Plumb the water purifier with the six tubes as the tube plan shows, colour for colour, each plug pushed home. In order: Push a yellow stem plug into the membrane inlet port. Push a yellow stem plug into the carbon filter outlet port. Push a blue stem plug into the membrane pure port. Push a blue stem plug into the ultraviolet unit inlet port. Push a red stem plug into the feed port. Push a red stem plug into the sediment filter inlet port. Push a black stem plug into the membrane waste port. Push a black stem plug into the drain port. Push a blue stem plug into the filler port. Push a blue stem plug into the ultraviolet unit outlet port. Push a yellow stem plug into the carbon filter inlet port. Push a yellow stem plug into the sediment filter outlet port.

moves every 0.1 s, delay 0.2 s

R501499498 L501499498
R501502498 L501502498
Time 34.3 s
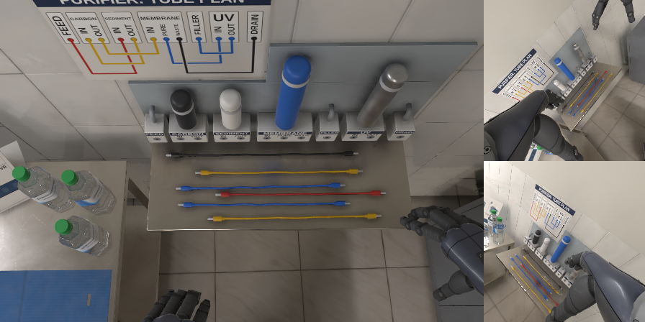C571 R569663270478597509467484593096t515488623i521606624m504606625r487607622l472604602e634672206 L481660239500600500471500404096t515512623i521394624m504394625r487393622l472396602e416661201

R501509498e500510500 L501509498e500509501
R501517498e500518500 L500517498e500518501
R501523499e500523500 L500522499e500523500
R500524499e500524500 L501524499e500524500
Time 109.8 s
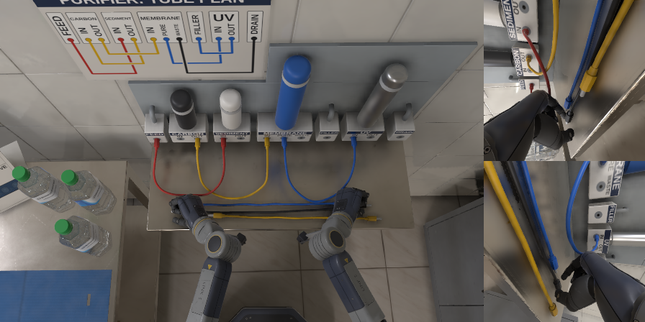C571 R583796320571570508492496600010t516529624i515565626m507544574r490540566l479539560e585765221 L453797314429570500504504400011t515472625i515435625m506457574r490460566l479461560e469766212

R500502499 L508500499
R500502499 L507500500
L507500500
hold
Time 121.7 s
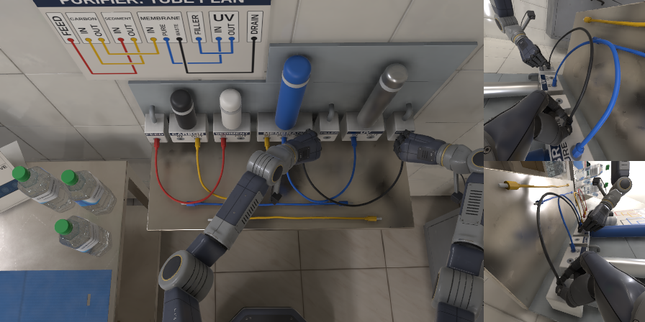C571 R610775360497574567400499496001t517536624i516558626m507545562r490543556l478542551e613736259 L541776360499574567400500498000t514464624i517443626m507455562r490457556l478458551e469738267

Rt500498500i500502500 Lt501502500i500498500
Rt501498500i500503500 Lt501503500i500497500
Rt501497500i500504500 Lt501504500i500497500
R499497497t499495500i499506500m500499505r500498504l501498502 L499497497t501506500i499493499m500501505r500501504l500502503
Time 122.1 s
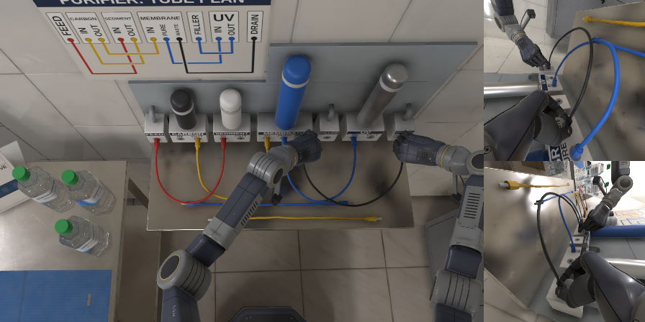C571 R610775359498574568400500497004t516533624i516560626m507545562r490543556l478542551e613739257 L541776360498574568400500498004t513466625i516440627m507455562r490457556l478458551e468739266

R498491494t498496500i499504500m500499504l500499503 L498491494t501504500i499495499m500501504l500501503
R497486490500501500500t498498500i499502499m500499508r500498507l501498506 L496486490500499500500t501502500i499497499m500501508r500502507l501502506e491499499
R493487483500507500500m500500504r500500504l500500504 L486486483500493500500m500500505r500500504l501501503
R488489476501513500500m500500502r500500502l500499502 L474488476501487500500t500499500i500501500r500500504
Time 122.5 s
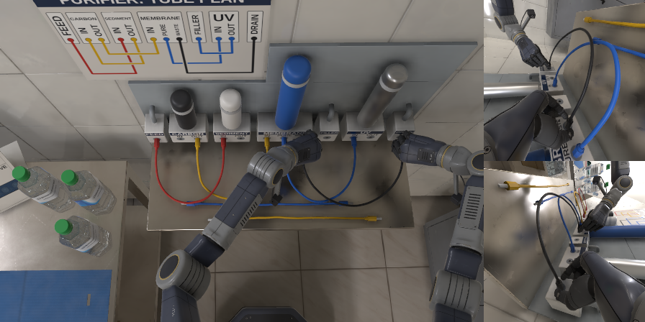C571 R610774359498573568400500497011t516529624i516565626m507544566r490542558l478540553e614739256 L541774359498574568400500498012t515472625i516435626m507456566r490458559l478459553e467740266

R484492470501516499500m500500502r500500502l500500502 L467492471501484500500m500500502r500500502l500500502
R482495467501518499500r500500502 L464496469501483500500m500500502r500500502
R482498468501519500500 L463499469501482500500r500500502
R482499469501518500500m500500502r500500502l500500502 L464499469501481500500m500500502r500500502l500500502
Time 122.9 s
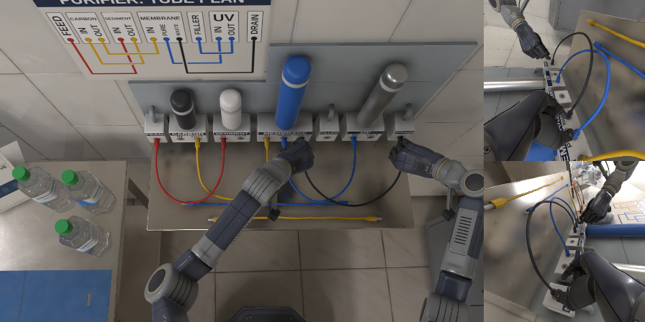C571 R607770349509573568401500513011t515529624i515565625m507544570r490541563l478540557e610751243 L531770350488573567402500482011t515471625i515435625m507456571r490459563l478460556e460747257

R482499469501518500500m499500502 L464500469501481501500r500501501
R482499468501518500500 L465500469501482501500m500500502r500501501
R482499468501518500500m500500502r500499501l501499501 L466500469500482501500l501501501
R483500469501519500500 L466500469500482501500
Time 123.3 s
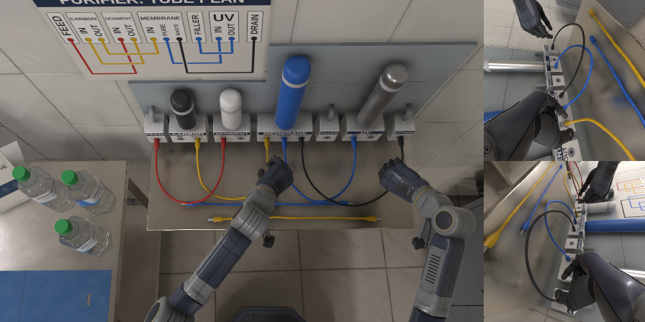C571 R600769335528572563409500541011t515529624i515565625m507543572r490541565l478540559e597762227 L515769336470572563410501456011t515471625i515435625m507456573r490459566l478460559e459758240

R483500469501519500500m500500501 L467501469501481501500
R483500469501518499500 L469501470501481501500
R483500469501518499500 L470501470500482501500
R484500469501519500500 L471501469500482501500
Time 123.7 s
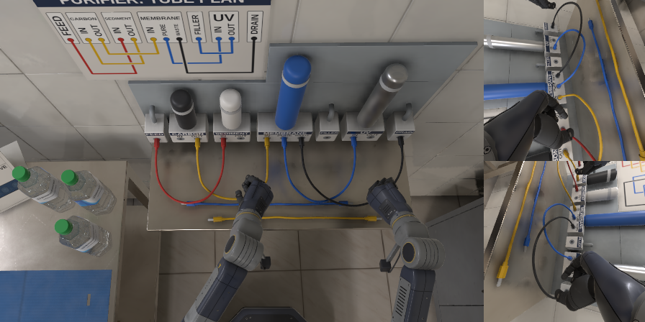C571 R593769321545571554424499565011t515529624i515565625m507543574r490540566l479539560e584766211 L500769322454571553425502434011t515471625i515435625m507456574r490460566l479461560e464765222

R484502470500519500500 L472503470501482501500
R483505471500519499500 L472507472501482501500
R482513476501519499500e492496480 L472514477500482501500
R482520483501519500500e496497489 L473520483500482501500
